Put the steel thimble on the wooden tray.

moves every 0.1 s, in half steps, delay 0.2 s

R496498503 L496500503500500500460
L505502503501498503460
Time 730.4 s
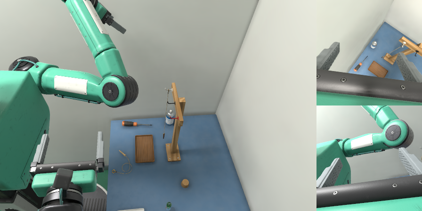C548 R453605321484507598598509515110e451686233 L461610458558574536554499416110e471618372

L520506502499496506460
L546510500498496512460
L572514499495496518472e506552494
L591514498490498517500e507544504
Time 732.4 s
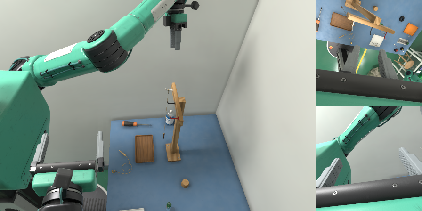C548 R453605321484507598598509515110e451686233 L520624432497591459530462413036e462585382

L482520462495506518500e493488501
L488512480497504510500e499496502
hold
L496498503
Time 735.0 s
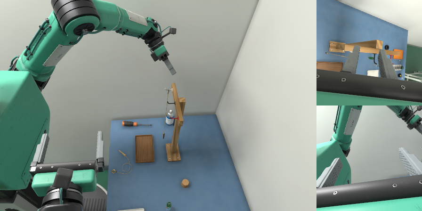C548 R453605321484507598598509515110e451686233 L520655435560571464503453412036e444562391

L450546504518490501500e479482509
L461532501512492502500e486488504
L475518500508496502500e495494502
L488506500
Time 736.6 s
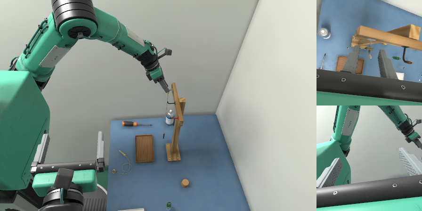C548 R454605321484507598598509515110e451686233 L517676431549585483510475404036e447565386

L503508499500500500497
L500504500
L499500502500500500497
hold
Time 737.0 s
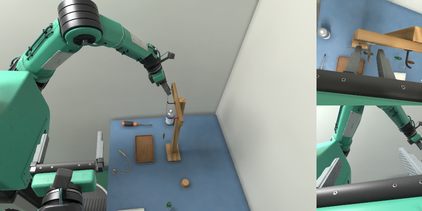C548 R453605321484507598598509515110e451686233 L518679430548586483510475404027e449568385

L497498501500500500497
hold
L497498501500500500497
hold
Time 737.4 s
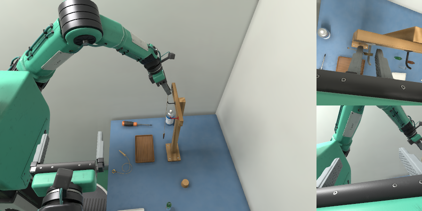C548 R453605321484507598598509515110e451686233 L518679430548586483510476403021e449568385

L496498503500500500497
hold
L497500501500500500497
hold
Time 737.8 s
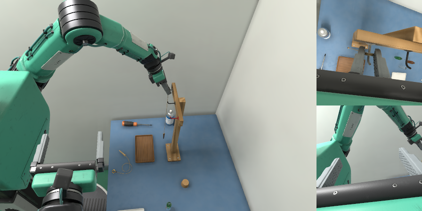C548 R453605321484507598598509515110e451686233 L518679430548586483510476403018e449568385

hold
hold
hold
hold
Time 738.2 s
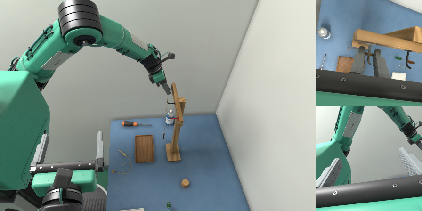C548 R453605321484507598598509515110e451686233 L518679430548586483510476403018e449568385

hold
hold
L498498499497500505500
L496498500494500515500
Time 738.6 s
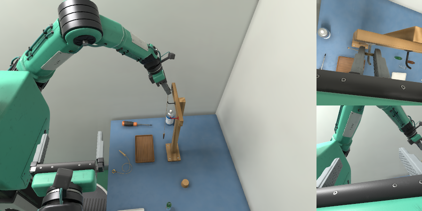C548 R453605321484507598598509515110e451686233 L518679430548586483510476403018e449568385

L493496501493500524500
L491496500492500530500
L489496499492498535500
L490498501491498536500
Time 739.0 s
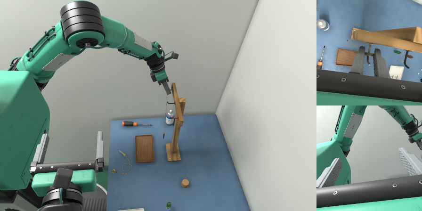C548 R453605321484507598598509515110e451686233 L517678430531593478515473405018e452571384

L490498501491498536500
L488498500491498536500
L488498500491498536500
L488496500490498534500
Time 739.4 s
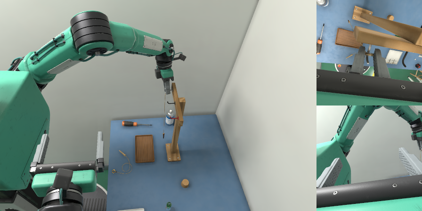C548 R453605321484507598598509515110e451686233 L515678430505596472524472407018e457577385

L488492500491496532500
L488486500493498528500
L488484500496498519500
L488480500
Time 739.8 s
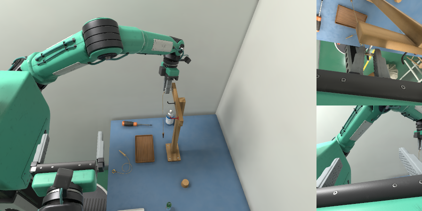C548 R454605321484507598598509515110e451686233 L514676430484593467532473409018e462583389

L489478499499500493500
L488478500501502482500
L479480500502508476500
L469482501502512471500e465458489
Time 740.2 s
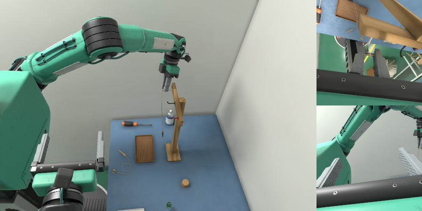C548 R453605321484507598598509515110e451686233 L512672429490594467530471409018e459579387

L466490504501514469500e462454495
L462500506502516467500e465460501
L463510509504516468500e470464508
L464514512504516468500e473466519
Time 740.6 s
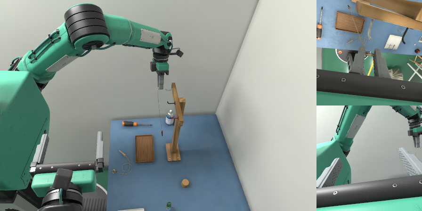C548 R453605321484507598598509515110e451686233 L504671430509595469512468406018e451569385

L465518513504516468500
L466520511502516467500
L469522510501516469500e490484538
L469524510503516470500e501496526
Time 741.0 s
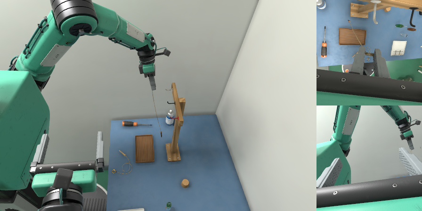C548 R453605321484507598598509515110e451686233 L498675431526592470495470405018e444561392

L475522509504514472500e505500524
L482518504503510479500e511506518
L487512502502508485500e515512502
L492506502500504491500e515514494
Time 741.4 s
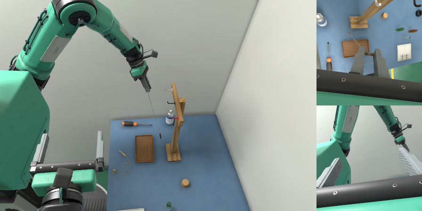C548 R453605321484507598598509515110e451686233 L493680433542585468479475406018e444561397

L496502500500502496500
hold
hold
hold
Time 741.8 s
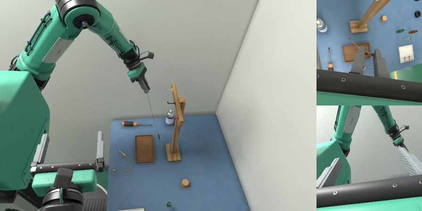C548 R453605321484507598598509515110e451686233 L493681433544584468477476406018e446562396

hold
L497500501
hold
hold
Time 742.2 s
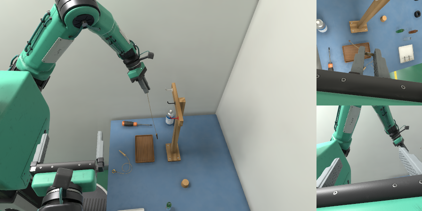C548 R453605321484507598598509515110e451686233 L493681433544584468477475406018e446562396

hold
hold
hold
hold
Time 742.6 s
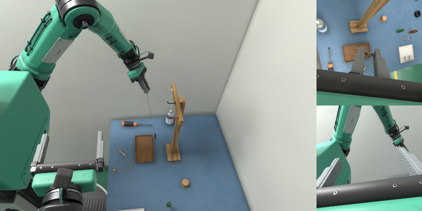C548 R453605321484507598598509515110e451686233 L492681433544584467477475406018e446562396

hold
hold
hold
hold
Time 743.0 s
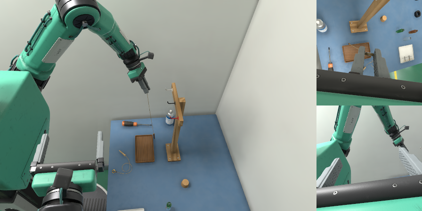C548 R453605321484507598598509515110e451686233 L493681433544584467477475406018e446562396

hold
hold
hold
hold
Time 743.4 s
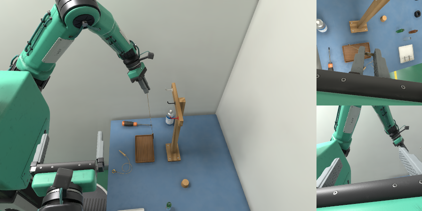C548 R453605321484507598598509515110e451686233 L493681433544584467477475406018e446562396

hold
hold
hold
hold
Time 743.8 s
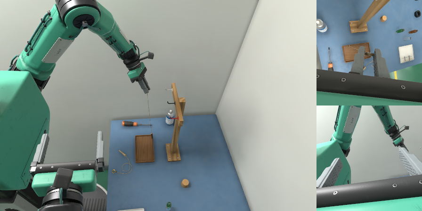C548 R453605321484507598598509515110e451686233 L493681433544584467477475406018e446562396

hold
hold
hold
hold
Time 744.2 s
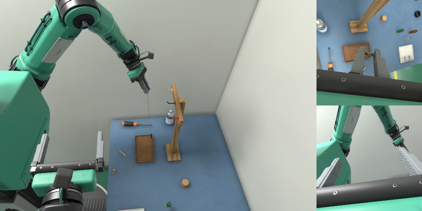C548 R453605321484507598598509515110e451686233 L493681433544584467477475406018e446562396

hold
hold
hold
hold
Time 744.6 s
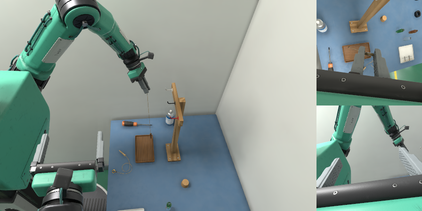C548 R453605321484507598598509515110e451686233 L493681433544584467477475406018e446562396

hold
hold
hold
hold
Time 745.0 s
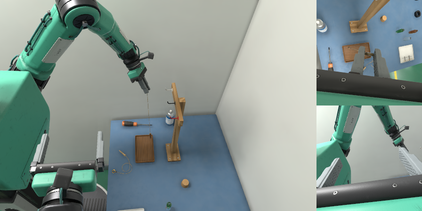C548 R453605321484507598598509515110e451686233 L493681433544584467477475406018e446562396

hold
hold
hold
hold
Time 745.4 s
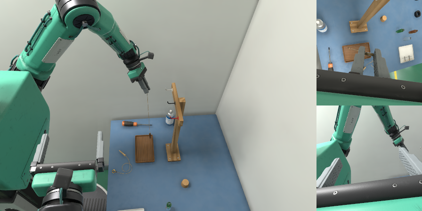C548 R453605321484507598598509515110e451686233 L493681433544584467477475406018e446562396

hold
hold
hold
hold
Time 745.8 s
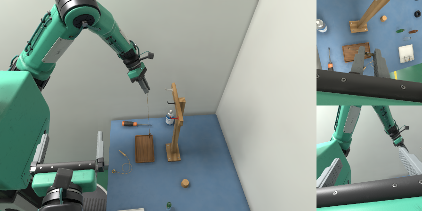C548 R453605321484507598598509515110e451686233 L493681433544584467477475406018e446562396

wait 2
L497500496500504500500
L498500492498510499500
L501502482498518499500
L503506474497526496500
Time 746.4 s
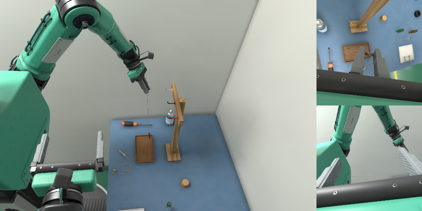C548 R453605321484507598598509515110e451686233 L493681432543584466475475406018e446562397

L502508467497532496500e523522492
L503510463497534498500e530532475
L504512456497536498500e527530481
L506514453495536497500e520524493
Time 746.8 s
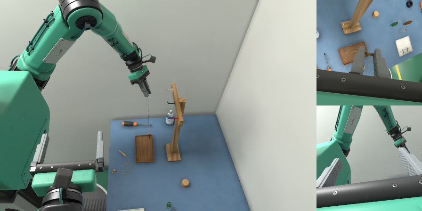C548 R453605322484507598598509515110e451686233 L494683425535582455453474416018e450566395

L503516454495532497500e519524490
L501520453497528498500e524532474
L500526454497522498500e526540462
L500532459497518498500e528546463
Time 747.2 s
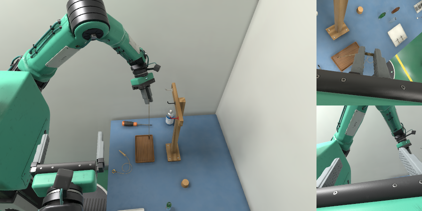C548 R453605321484507598598509515110e451686233 L495687414524580445434473430018e454571391

L496540470498514499500e529548473
L494548483499510497500e530550483
L491558495499508497500e535554495
L489564503e537556504
